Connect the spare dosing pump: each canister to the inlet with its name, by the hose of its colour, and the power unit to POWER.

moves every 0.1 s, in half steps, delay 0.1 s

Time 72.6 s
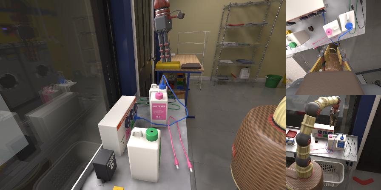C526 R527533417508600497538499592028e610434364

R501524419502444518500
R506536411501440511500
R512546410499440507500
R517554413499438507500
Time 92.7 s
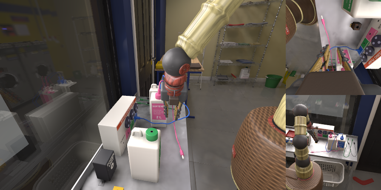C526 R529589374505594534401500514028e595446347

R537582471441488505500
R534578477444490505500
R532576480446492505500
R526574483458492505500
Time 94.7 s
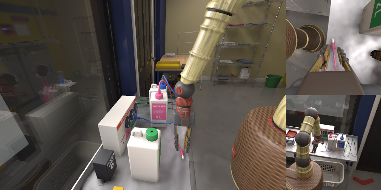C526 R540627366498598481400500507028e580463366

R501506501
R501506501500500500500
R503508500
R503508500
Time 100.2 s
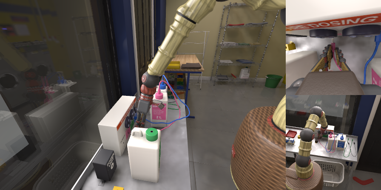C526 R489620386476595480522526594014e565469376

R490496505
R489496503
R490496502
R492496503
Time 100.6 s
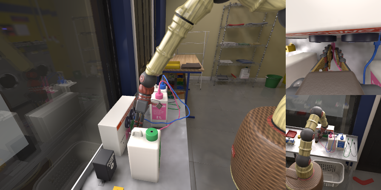C526 R487620386476595480522526594014e564470376

R493496505500500503500
R492494506
R490494508
hold
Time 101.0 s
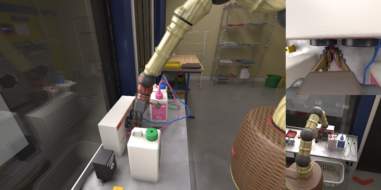C526 R485620386476595479521526594014e563471377

R495494506
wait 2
R490492508502504504500
R483490509
R479488511503504506500
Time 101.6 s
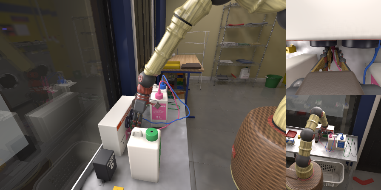C526 R484620387475595479521526594014e563471377

R479486511
R482488511503504506500
hold
hold
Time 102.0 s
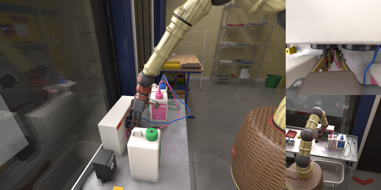C526 R484619387475595479522526594014e562472377

R482490511503502508500
R481490512505500510500
hold
hold
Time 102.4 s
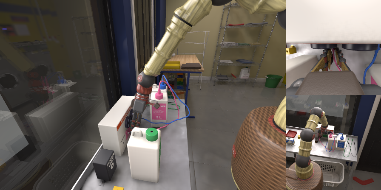C526 R484619387474594480521526594014e562472377

R479490508505504507500
R478490507503506508500
R478490507503506508500
hold
hold
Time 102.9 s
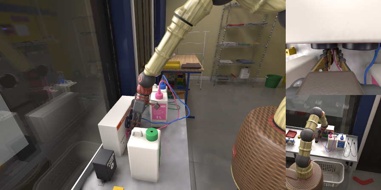C526 R483620387473594481522526594014e562472376

R475488510
R471486511
R467484513503504506500
R464482513
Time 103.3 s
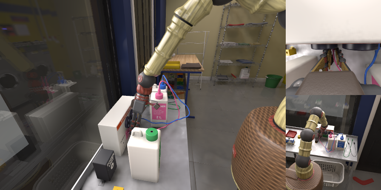C526 R483619387474595481523526594014e562472376

R465482514503504508500
hold
hold
R481486509502502507500
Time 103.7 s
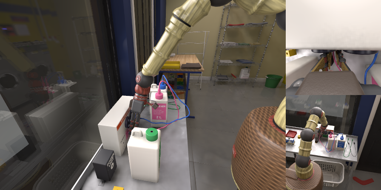C526 R482620387475595481524525594014e561472376

R490490505500502506500
R501496501500500503500
R510500498500500500500
R510500498
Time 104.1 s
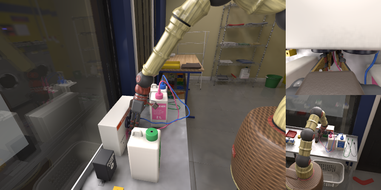C526 R482620387475595480523526594014e562472376

hold
R510500498
hold
R504496501500500500500
hold
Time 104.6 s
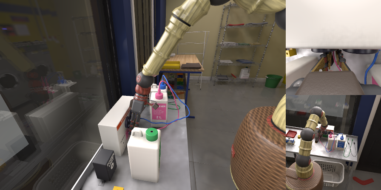C526 R482620387474595481523525594014e562471376

hold
hold
R503496500
hold
hold
hold
R504496501500500500514
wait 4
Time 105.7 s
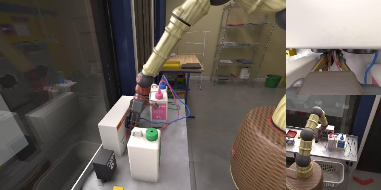C526 R482620387475595481523525594014e562471376

R501496501
hold
hold
hold
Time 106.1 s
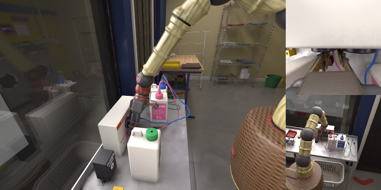C526 R482620387475595481523525594028e562471376

R520474502499500499500
R536448505498500496500
R540414510503500497500
R539396511507498495500
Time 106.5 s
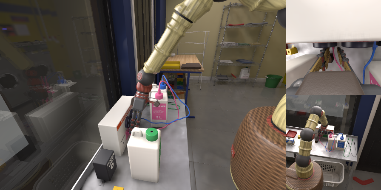C526 R486613387476595480524525594028e568464375

R527384512511500497500
R520384513515500495500
R516384521515500495500
R518388533515500495500
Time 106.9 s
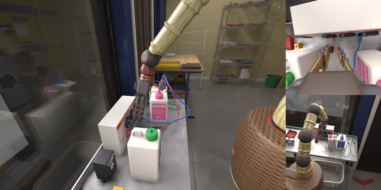C526 R491594389477597487524518595028e578453370

R522400556513498495500
R526416578510498495500
R527442598506496497500
R525464609504496498500
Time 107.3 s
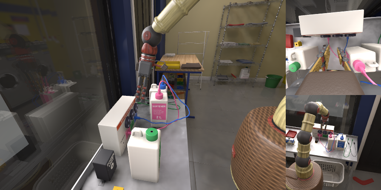C526 R495572402480598496524509597028e590444370

R523480614504494498500
R523486614504494498500
R526488613504496498500
R526488613506496500500
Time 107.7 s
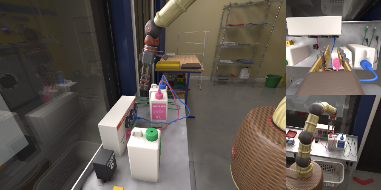C526 R500568425481598497519507598028e590447379

R526486613506496500500
R525488615506496500500
R523488614504494498500
R523490614504494498500
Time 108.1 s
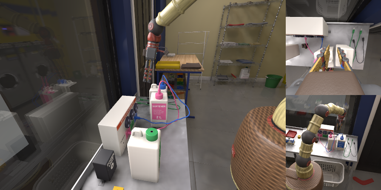C526 R504567449481598499516504599028e589451390

R523492611506496500500
R523498611504496501500
R523510608504496501500
R520528605506496500500
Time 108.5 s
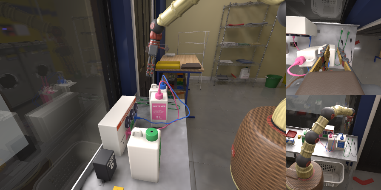C526 R509566473481598500512503599028e589459403

R517548594
R512564584503498500500
R509584568
R505596551501498501500
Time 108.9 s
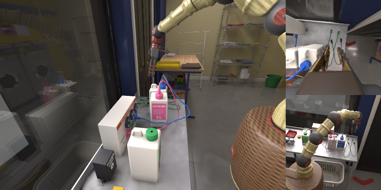C526 R512578493482598501510501599028e585472416

R503604538
R503606530
R500608524503498500500
R500606521
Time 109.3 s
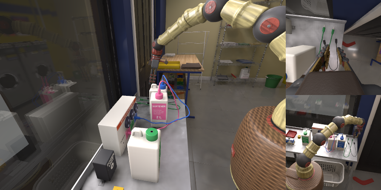C526 R513599501482598500509502600028e582487425

R499598516
R500586508
R501568501
R501548496
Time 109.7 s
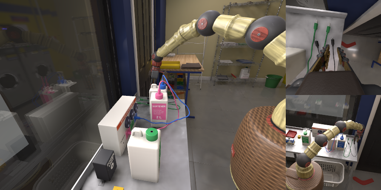C526 R513617505482598500509501600028e580498429

R500522497
R498506496
R501498496
hold
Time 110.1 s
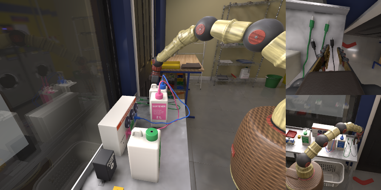C526 R512625505482598501509501600028e579502430

hold
hold
R500496494
R498494493
hold
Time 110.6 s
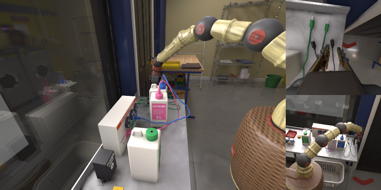C526 R512625505482598501509501600028e579502430

hold
hold
R500498497
R497500497501500501500
R496504496
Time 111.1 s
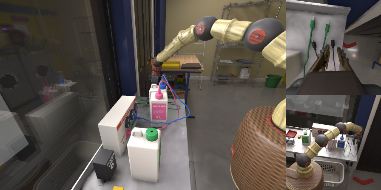C526 R512625504482598501509500600028e579502430

R493504496500498503500
R493506496
R497506497
R500506497
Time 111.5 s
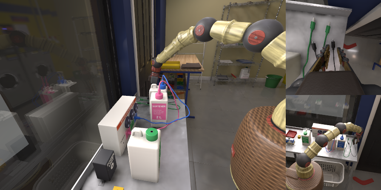C526 R510627504481598501508501600028e578504430

R501504499
R503504497
R503506497
R503506497
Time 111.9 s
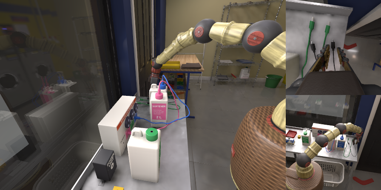C526 R510629504481598501508500600028e578505430

R503506497
R500506497
R501506496
R501496496
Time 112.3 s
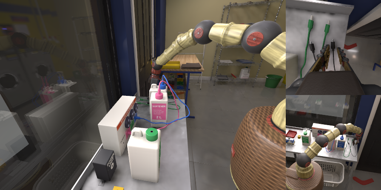C526 R511630504481598501508501600028e578506431

hold
hold
hold
hold
hold
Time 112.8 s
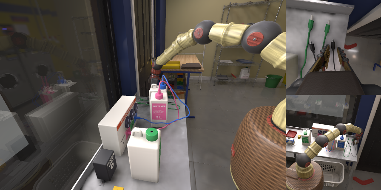C526 R511630504481598501508501600028e578506431

R501496499501500501472
hold
hold
hold
hold
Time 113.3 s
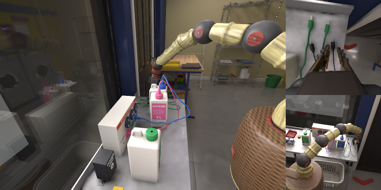C526 R510630504480598501508500600023e578506431

hold
hold
hold
hold
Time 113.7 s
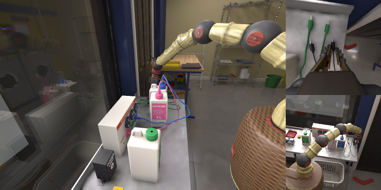C526 R511630504480598501508500600015e578506431

hold
hold
hold
hold
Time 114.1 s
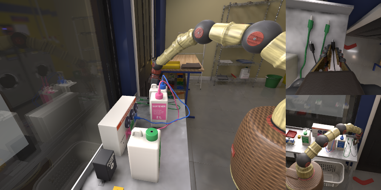C526 R510630504480598501508500600014e578506431

hold
R501468496
R501436496
R500400497500498500500
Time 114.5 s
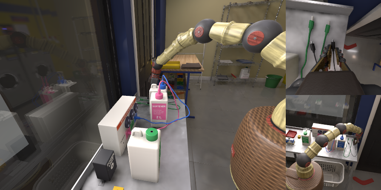C526 R510625504480598502508500600014e579501429

R503388494
R503378494
R505378491500498497500
R506380487499496499500
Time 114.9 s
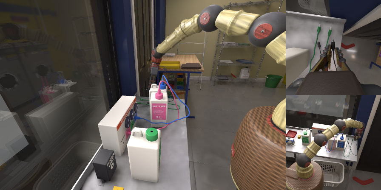C526 R511602504480598502507500600014e582488425

R508380480499496499500
R510382474
R513380471500498500500
R516380471500498500500
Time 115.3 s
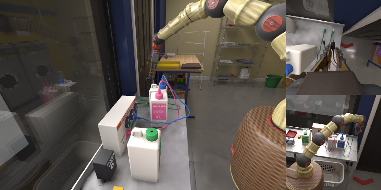C526 R512578499481598501505500600014e586474418

R519382471
R524384471499496499500
R530388470
R535388470
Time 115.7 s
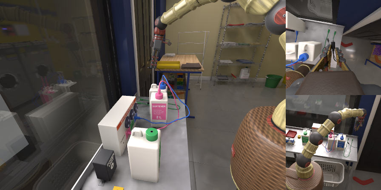C526 R517555494480598501503500600014e592462410

R542390468499498499500
R548390468
R552394469499498499500
R558398469499496499500
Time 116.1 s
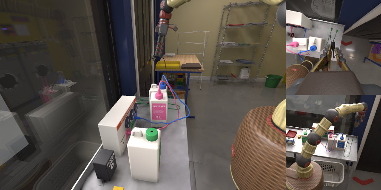C526 R525536489481598501502500600014e598454404

R561400469
R564402469
R564404469499498499500
R558414469
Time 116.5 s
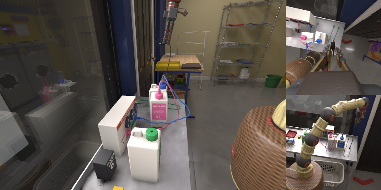C526 R539514483481598500500500600014e609443393

R550426475499498499500
R537444480
R526458486
R515476492
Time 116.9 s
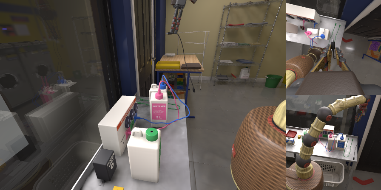C526 R547502479481598499499501600014e614439389

hold
hold
hold
hold
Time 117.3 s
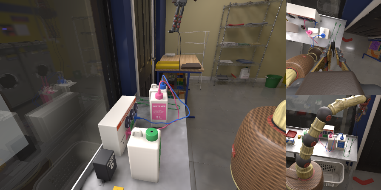C526 R547501479481598499499501600014e614439389

hold
R503496494
hold
hold
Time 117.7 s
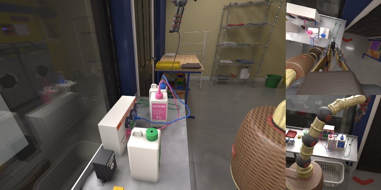C526 R548501479481598499499501600014e615439388

hold
hold
hold
hold
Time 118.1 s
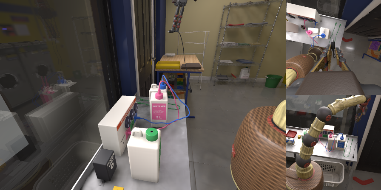C526 R548501479481598499499501600014e615439388

hold
hold
hold
hold
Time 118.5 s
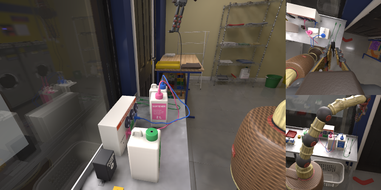C526 R548501479481598499499501600014e615439388

hold
hold
hold
hold
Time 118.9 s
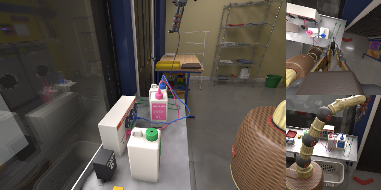C526 R548501479481598499499501600014e615439388

hold
hold
hold
hold
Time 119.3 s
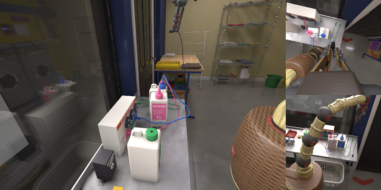C526 R548501479481598499499501600014e615439388

hold
hold
hold
hold
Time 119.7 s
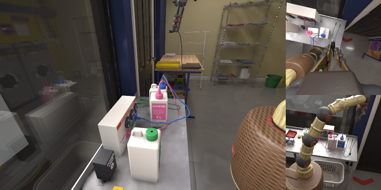C526 R548501479481598499499501600014e615439388

hold
hold
hold
hold
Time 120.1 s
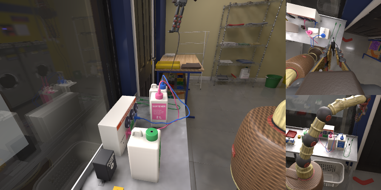C526 R548501479481598499499501600014e615439388

hold
hold
hold
hold
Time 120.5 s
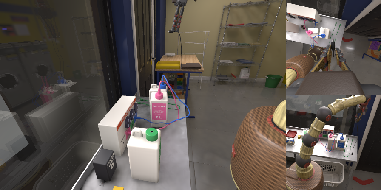C526 R548501479481598499499501600014e615439388

hold
hold
hold
hold
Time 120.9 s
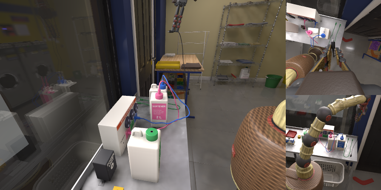C526 R548501479481598499499501600014e615439388

hold
hold
hold
hold
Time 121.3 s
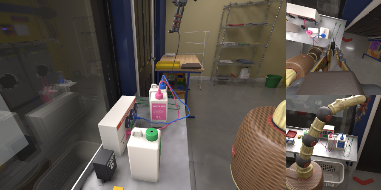C526 R548501479481598499499501600014e615439388

hold
hold
hold
hold
